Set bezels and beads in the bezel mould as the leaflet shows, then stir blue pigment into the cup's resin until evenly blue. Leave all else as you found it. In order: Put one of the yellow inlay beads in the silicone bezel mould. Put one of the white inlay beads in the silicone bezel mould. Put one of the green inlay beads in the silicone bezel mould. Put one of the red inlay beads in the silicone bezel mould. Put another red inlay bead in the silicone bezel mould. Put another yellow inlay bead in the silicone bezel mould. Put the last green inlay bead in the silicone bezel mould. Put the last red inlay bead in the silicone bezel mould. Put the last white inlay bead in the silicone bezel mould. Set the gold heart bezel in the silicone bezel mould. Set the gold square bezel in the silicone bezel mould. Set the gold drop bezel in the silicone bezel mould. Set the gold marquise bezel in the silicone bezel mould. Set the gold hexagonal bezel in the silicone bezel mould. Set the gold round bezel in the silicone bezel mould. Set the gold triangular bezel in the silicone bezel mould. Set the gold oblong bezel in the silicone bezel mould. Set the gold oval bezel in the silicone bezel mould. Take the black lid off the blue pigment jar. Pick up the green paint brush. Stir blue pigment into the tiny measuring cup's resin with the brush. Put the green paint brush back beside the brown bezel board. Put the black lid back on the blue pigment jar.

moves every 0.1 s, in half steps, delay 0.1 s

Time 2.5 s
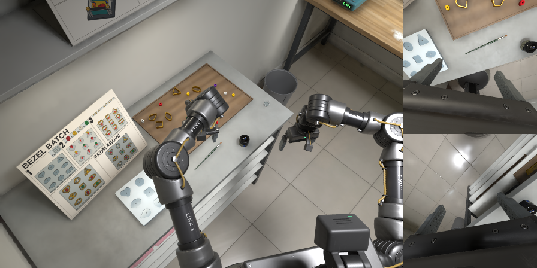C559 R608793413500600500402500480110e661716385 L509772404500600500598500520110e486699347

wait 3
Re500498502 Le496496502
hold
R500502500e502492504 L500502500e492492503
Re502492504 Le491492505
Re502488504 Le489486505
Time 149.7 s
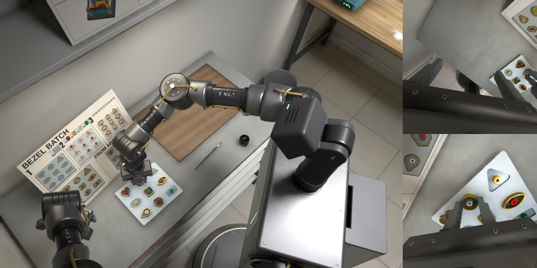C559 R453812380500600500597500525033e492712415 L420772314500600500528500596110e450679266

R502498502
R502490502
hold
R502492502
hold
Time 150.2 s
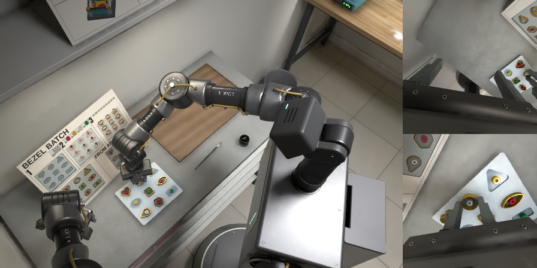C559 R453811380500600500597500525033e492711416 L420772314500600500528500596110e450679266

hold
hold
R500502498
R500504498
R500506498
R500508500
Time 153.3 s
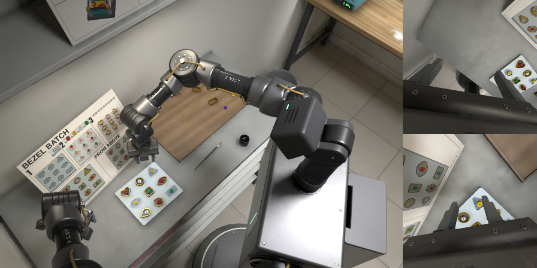C559 R460802405500600500599500515049e503704441 L420772315500600500528500596110e450679266

R540498631500516500500e565486582
R542500631500516500500e570490576
R539500633500516500500
R539500633500516500500
R539502633500516500500
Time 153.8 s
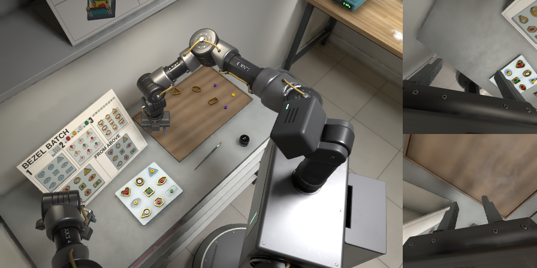C559 R469802438500600500600500501049e520701459 L420771314500600500528500596110e450679266

R540500631500514500500
R539500633500514500500
R539498633500516500500e545490529
R539500633500516500500
R539500633502516500500
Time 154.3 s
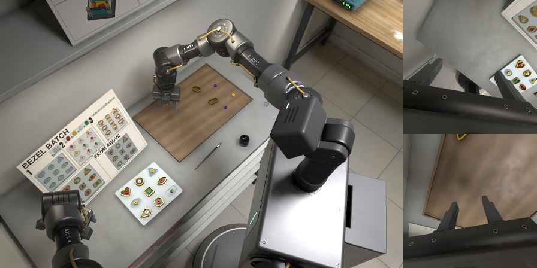C559 R479802470500600499599500488049e532700468 L420772314500600500528500596110e450679266

R538506629502516500500
R531528602502512500500
R520546569500508500500
R509540531
hold
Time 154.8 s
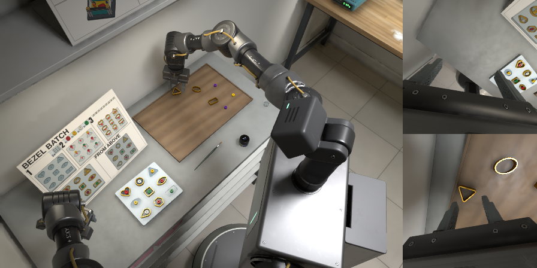C559 R486808495500600499598500478049e532707467 L420772315500600500528500596110e450679266

R498502500502500500500
hold
hold
R500508500
R498518500
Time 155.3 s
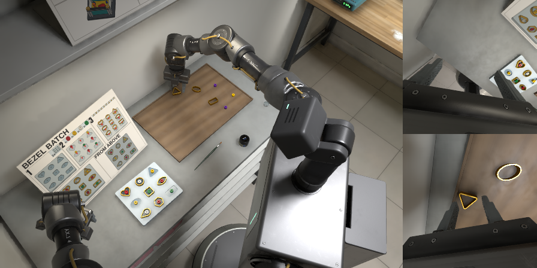C559 R486809495500600500598500478049e531708467 L420772314500600500528500596110e450679266

R498522498
R500518498500500500483
R500510500
R502506500
hold
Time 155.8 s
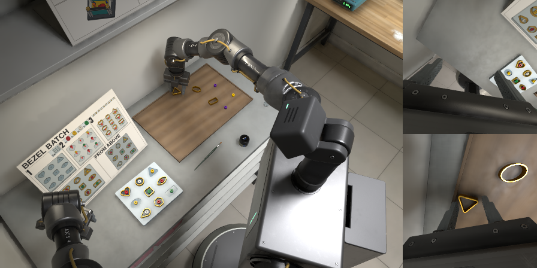C559 R486813495500600500598500478038e530711465 L420772314500600500528500596110e450679266

hold
hold
R500502500500500500494
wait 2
R500490498
R498476496500498500500
R494448477500496500500
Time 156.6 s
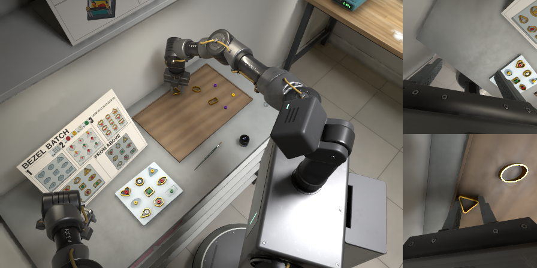C559 R486812495500600500598500478036e531709466 L420772314500600500528500596110e450679266

R491434451500494500500
R484446414500490500500
R479474383500484500500e503470506
R473494366500482500500
R471500362498482500500
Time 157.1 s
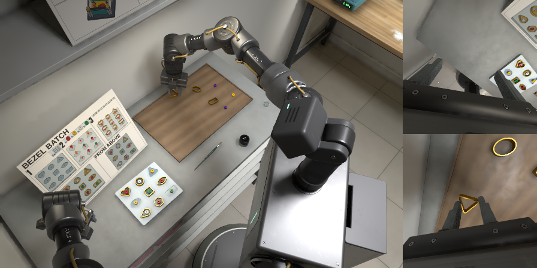C559 R483802477500600501599501487036e534700469 L421771314500600500528500596110e450679266

R471500362498482498500
R473500362498482498500
R473500364500482500500e444504464
R475500362500482500500e438502457
R473500364500482500500
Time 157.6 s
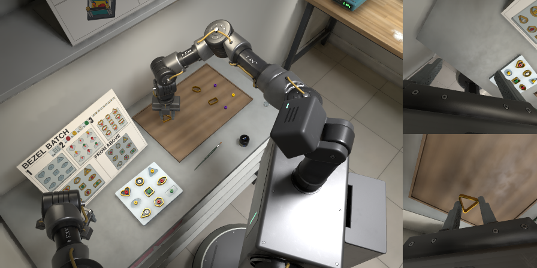C559 R476802444500600501600500502036e523701462 L420772314500600500528500596110e450679266

R473500362498482500500
R473500364498482500500
R475500366498482500500
R473500364500482500500e427508415
R474506368500484500500e431508412
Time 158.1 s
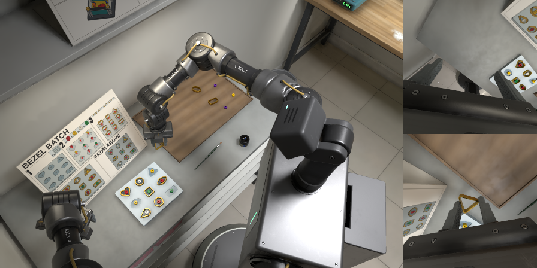C559 R470802411500600500599500517036e506704446 L420772315500600500528500596110e450679266

R478526393500486500500
R486546428500490500500
R494538467
hold
R500502500
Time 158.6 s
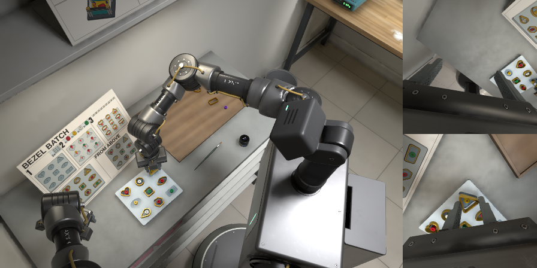C559 R466809392500600501597500525036e499709433 L420772314500600500528500596110e450679266

hold
hold
hold
R498504498500502500500
R498510498
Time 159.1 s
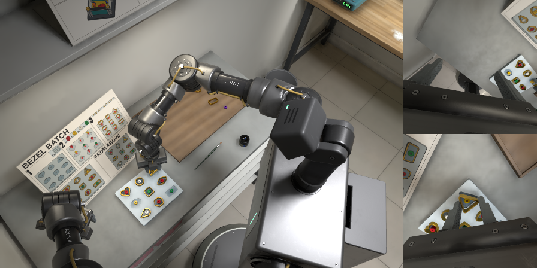C559 R466809392500600500597500525036e499709433 L420772314500600500528500596110e450679266

R500514498500502500500
R500514500
R500512500
R500510500
R500512500
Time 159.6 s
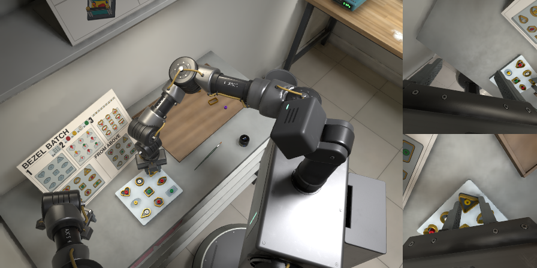C559 R466811392500600500597500524036e498711432 L420771314500600500528500596110e450679266

hold
hold
R500504500
R500498500
R500496500
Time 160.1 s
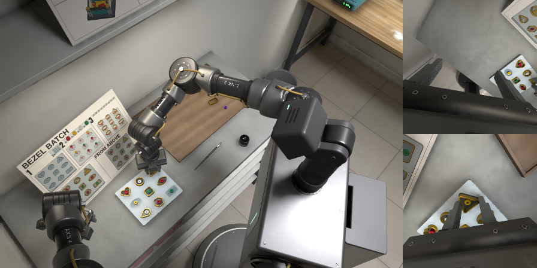C559 R466811392500600500597500524036e498711432 L420772314500600500528500596110e450679266

hold
hold
hold
hold
R500502502
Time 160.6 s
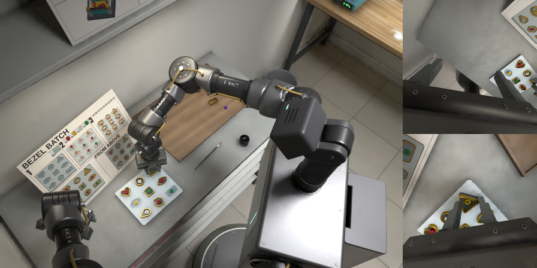C559 R466811391500600500597500524036e498710432 L420772314500600500528500596110e450679266

R500504504500498500500
R502506504
R502508502
R502508500
R500506498
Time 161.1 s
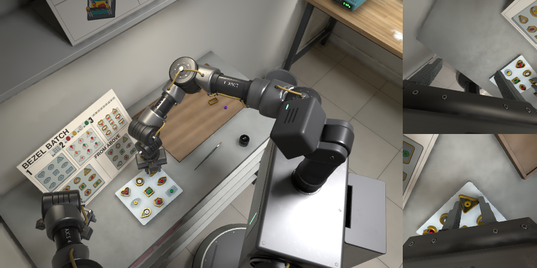C559 R466812392500600500597500525036e499711432 L420772314500600500528500596110e450679266

hold
hold
R500500500
hold
R500500500500500500500
hold
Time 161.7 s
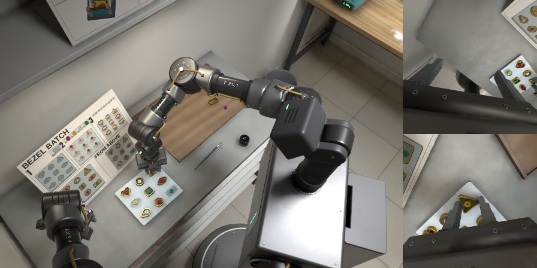C559 R466812392500600501597500525036e499711432 L420772314500600500528500596110e450679266

R500500500500500500514
R500500500500500500507
hold
hold
hold
hold
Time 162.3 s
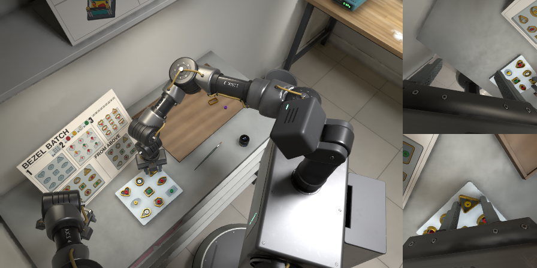C559 R465812392500600501597500525043e499711432 L420772314500600500528500596110e450679266

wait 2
R500490500
R504478502498498500500
R514456516
R528442537498496500515
R547452568500494500500
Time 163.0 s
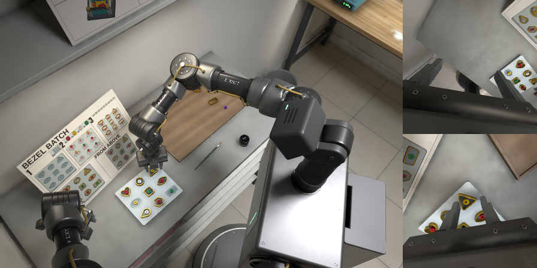C559 R468805395500600500597500526046e501706438 L420772314500600500528500596110e450679266

R564478592500490500500
R573496605500490498500
R574500609500490500500e585484590
R575500607500490500500e587482582
R575500605500490500500e594486577
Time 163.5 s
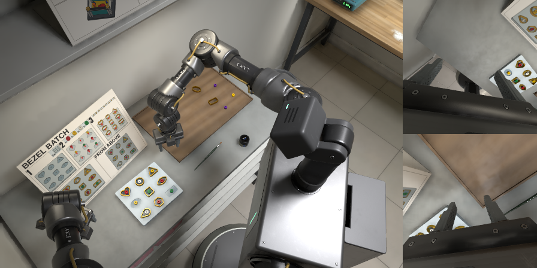C559 R484802419499600500594501534058e519702459 L420772315500600500528500596110e450679266

R577500607500490498500e601490572
R577500605500490498500e602486564
R575502605500490500500e604488556
R575502605500490500500e603488548
R573500607500490500500
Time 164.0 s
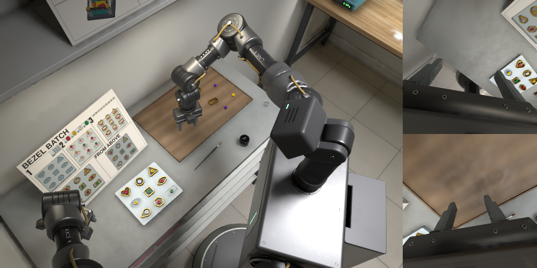C559 R502802445500600500591500542058e544699474 L420772315500600500528500596110e450679266

R573498605500490500500
R575500607500490500500
R577500607500490500500
R575504607500490500500
R571508601500490500500
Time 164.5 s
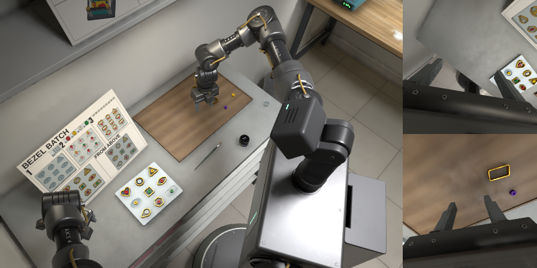C559 R520802471500600499587501550058e569697481 L420772314500600500528500596110e450679266

R556528579502492500500
R537544550e510510501
R517538524
R503516508500498500500
hold
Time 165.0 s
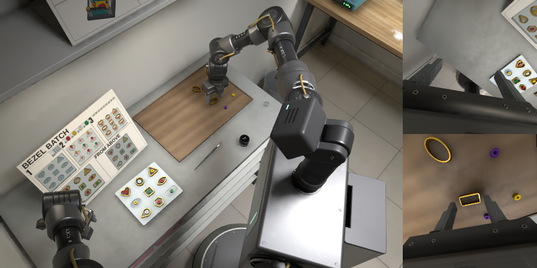C559 R528809483500600499585500553058e574698481 L420772315500600500528500596110e450679266

hold
hold
hold
R500508498
R502516498502502500500
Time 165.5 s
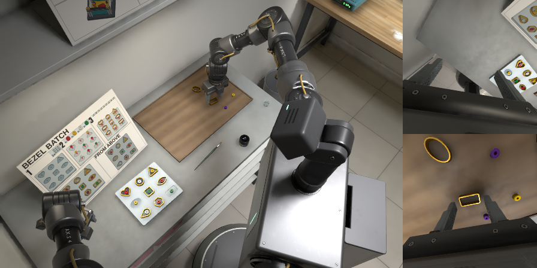C559 R528810483500600499585500553058e574699481 L420772315500600500528500596110e450679266

R502520498e500516498
R500518500500502500483
R502512500
R500506500
hold
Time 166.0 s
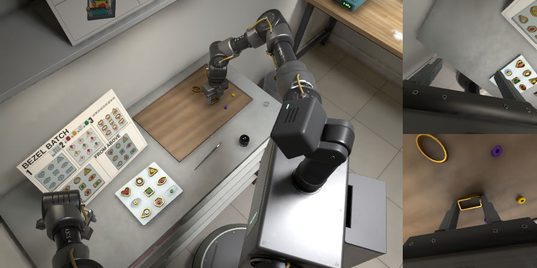C559 R529813483500600500585500552045e573701481 L420772314500600500528500596110e450679266

hold
R500502500500500500494
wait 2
R500490500
R498474496500498500500
R491450477
R480434449500496500500
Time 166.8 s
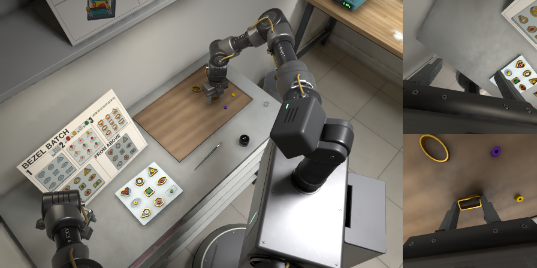C559 R528809482500600500585500553045e575699481 L420772315500600500528500596110e450679266

R467450416500496500500
R454476388500494500500
R448496371500492498500
R446500369500492500500e405510485
R448500367498492500500e396512478
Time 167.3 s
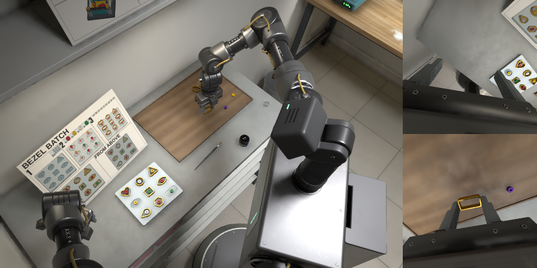C559 R518802456500600501582500557045e563699480 L420772314500600500527500596110e450679266

R450498368498492500500e387512469
R450498370498492500500e380514458
R448500369500492500500
R448500369500494500500
R448500369500494500500
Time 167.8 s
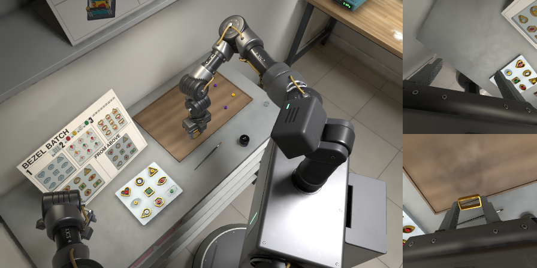C559 R506802424500600500578500562045e534703469 L420772314500600500528500596110e450679266

R450500370500492500500
R450500370500492500500e384512406
R448498367500492500500
R446498369500492500500
R446500367498492500500
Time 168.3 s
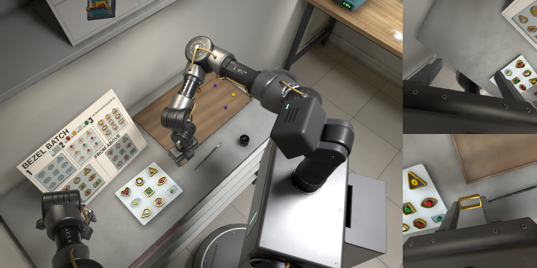C559 R493802392500600500574500567045e506707445 L420772314500600500528500596110e450679266

R452506376498492500500
R463526399
R475544433500496502500
R486538466e486524460
R495518487
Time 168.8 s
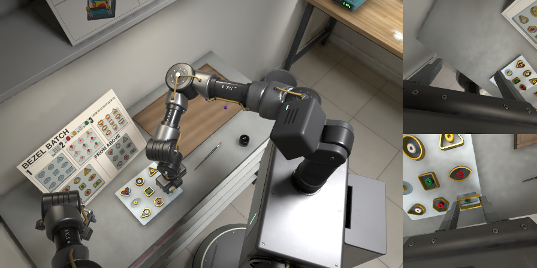C559 R485809371500600500571500570045e496713425 L420772314500600500528500596110e450679266

hold
R502500502
hold
R500502500
R500506498
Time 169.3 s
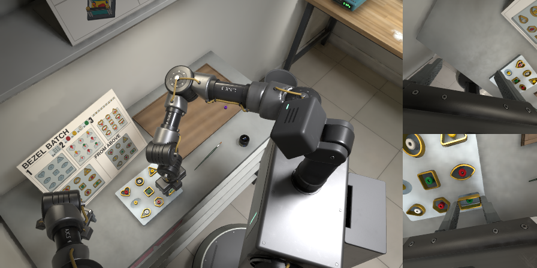C559 R485809371500600500571500570045e495713425 L420772314500600500528500596110e450679266

R500512498
R500514498
R500514500
R500512500
R502510500
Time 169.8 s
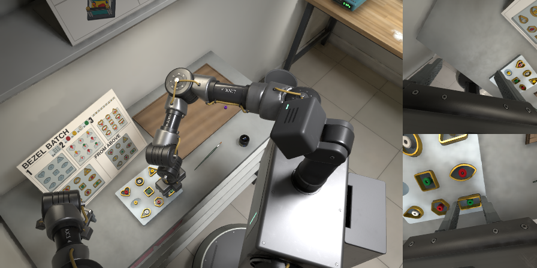C559 R485812371500600500571500570045e496715424 L420772314500600500528500596110e450679266

hold
hold
R500500500
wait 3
R500500500500500500514
R500500500500500500506
hold
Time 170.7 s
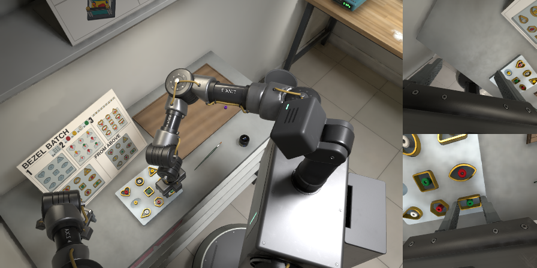C559 R485812371500600500571500570052e496716424 L420772314500600500528500596110e450679266

hold
hold
hold
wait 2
R500490500
R502478504
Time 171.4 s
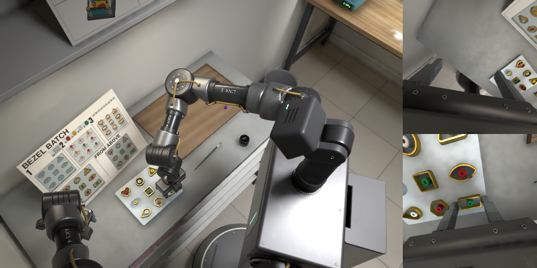C559 R485812371500600500571500570051e496715424 L420772314500600500528500596110e450679266

R506454523500498500500
R511440549500496500491
R516450588500492500500
R523476617500488498500
R527496634500486498500
